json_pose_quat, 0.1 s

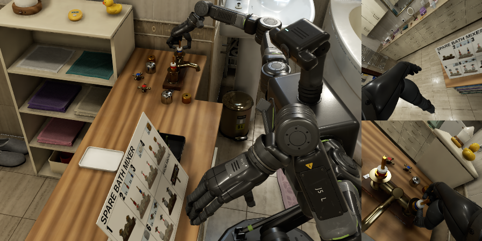R 295 -754 900, 0 0 -100, 98 -19 0, 18, tips 17 24 107, 17 70 108, 7 44 73, -10 41 62, -22 40 57. L 406 392 1215, 0 0 -100, -100 0 0, 96, tips 15 12 123, 21 -106 124, 4 -106 125, -13 -107 122, -28 -104 102. Base. Camera 579 870 1838, -14 -76 -64, -99 16 2
{"right": {"position": [0.295, -0.754, 0.900], "rotation": [0.002, -0.771, -0.637, -0.001], "gripper": 0.018, "thumb": [0.017, 0.024, 0.107], "index": [0.017, 0.070, 0.108], "middle": [0.007, 0.044, 0.073], "ring": [-0.010, 0.041, 0.062], "little": [-0.022, 0.040, 0.057]}, "left": {"position": [0.406, 0.392, 1.215], "rotation": [0.000, -0.707, 0.707, 0.000], "gripper": 0.096, "thumb": [0.015, 0.012, 0.123], "index": [0.021, -0.106, 0.124], "middle": [0.004, -0.106, 0.125], "ring": [-0.013, -0.107, 0.122], "little": [-0.028, -0.104, 0.102]}, "base": [0.000, 0.000, 0.000]}

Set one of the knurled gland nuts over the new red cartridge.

{"right": {"position": [0.294, -0.755, 0.905], "ring": [-0.010, 0.041, 0.064], "little": [-0.021, 0.040, 0.058]}}
